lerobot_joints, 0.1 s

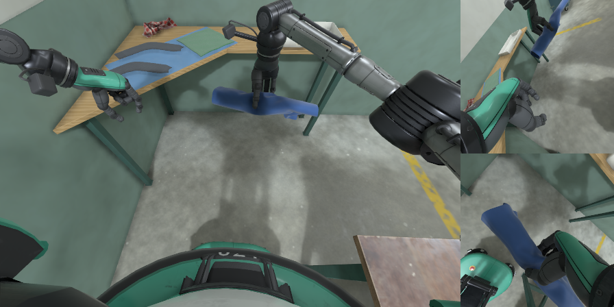R joints 80 14 -70 61 68 -96 44, 552 -48 153, -57 1 -82, 82 -2 -57, 27, tips 20 18 125, 19 63 127, 4 58 127, -13 55 122, -28 52 109. L joints 30 84 -25 114 99 -58 -23, 444 304 193, -1 0 -100, -70 72 0, 20, tips 15 -22 124, 16 -72 125, 6 -43 74, -10 -41 66, -21 -39 60. Torso joints 284. Base. Head 4 52. Camera 111 5 526, 55 4 -83, 6 -100 -1
{"right_j1.pos": 80.4, "right_j2.pos": 13.9, "right_j3.pos": -69.7, "right_j4.pos": 60.7, "right_j5.pos": 67.7, "right_j6.pos": -95.7, "right_j7.pos": 44.1, "right_grip.pos": 28, "right_thumb_x.pos": 20.1, "right_thumb_y.pos": 18.1, "right_thumb_z.pos": 124.8, "right_index_x.pos": 18.8, "right_index_y.pos": 62.8, "right_index_z.pos": 126.7, "right_middle_x.pos": 4.5, "right_middle_y.pos": 58.2, "right_middle_z.pos": 126.6, "right_ring_x.pos": -12.5, "right_ring_y.pos": 55.2, "right_ring_z.pos": 122.1, "right_little_x.pos": -28.1, "right_little_y.pos": 51.5, "right_little_z.pos": 109.4, "left_j1.pos": 30.1, "left_j2.pos": 83.8, "left_j3.pos": -25.0, "left_j4.pos": 114.0, "left_j5.pos": 99.0, "left_j6.pos": -58.2, "left_j7.pos": -22.9, "left_grip.pos": 21, "left_thumb_x.pos": 14.6, "left_thumb_y.pos": -22.1, "left_thumb_z.pos": 123.8, "left_index_x.pos": 15.6, "left_index_y.pos": -71.7, "left_index_z.pos": 125.2, "left_middle_x.pos": 6.0, "left_middle_y.pos": -43.5, "left_middle_z.pos": 74.1, "left_ring_x.pos": -9.9, "left_ring_y.pos": -40.6, "left_ring_z.pos": 66.0, "left_little_x.pos": -21.4, "left_little_y.pos": -39.1, "left_little_z.pos": 59.7, "t1.pos": 284.2, "forward.pos": 0.0, "left.pos": 0.0, "turn_left.pos": 0.0, "pan.pos": 3.6, "tilt.pos": 51.8}

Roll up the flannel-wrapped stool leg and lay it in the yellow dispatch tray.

{"right_j1.pos": 80.4, "right_j2.pos": 14.1, "right_j3.pos": -69.7, "right_j4.pos": 61.0, "right_j5.pos": 67.8, "right_j6.pos": -95.8, "right_j7.pos": 44.2, "right_grip.pos": 13, "right_thumb_x.pos": 18.2, "right_thumb_y.pos": 52.8, "right_thumb_z.pos": 114.5, "right_index_x.pos": 19.5, "right_index_y.pos": 40.8, "right_index_z.pos": 118.7, "right_middle_x.pos": 4.7, "right_middle_y.pos": 46.2, "right_middle_z.pos": 121.2, "right_ring_x.pos": -11.9, "right_ring_y.pos": 50.6, "right_ring_z.pos": 120.2, "right_little_x.pos": -27.6, "right_little_y.pos": 51.9, "right_little_z.pos": 108.8, "left_j1.pos": 30.0, "left_j2.pos": 84.1, "left_j3.pos": -25.0, "left_j4.pos": 114.2, "left_j5.pos": 99.2, "left_j6.pos": -58.0, "left_j7.pos": -22.8, "left_grip.pos": 21, "left_thumb_x.pos": 14.6, "left_thumb_y.pos": -22.2, "left_thumb_z.pos": 123.9, "left_index_x.pos": 15.2, "left_index_y.pos": -71.2, "left_index_z.pos": 125.1, "left_middle_x.pos": 5.9, "left_middle_y.pos": -43.6, "left_middle_z.pos": 74.1, "left_ring_x.pos": -9.9, "left_ring_y.pos": -40.7, "left_ring_z.pos": 66.2, "left_little_x.pos": -20.7, "left_little_y.pos": -39.4, "left_little_z.pos": 58.9, "t1.pos": 284.2, "forward.pos": 1.5, "left.pos": 1.1, "turn_left.pos": 0.0, "pan.pos": 3.6, "tilt.pos": 51.8}
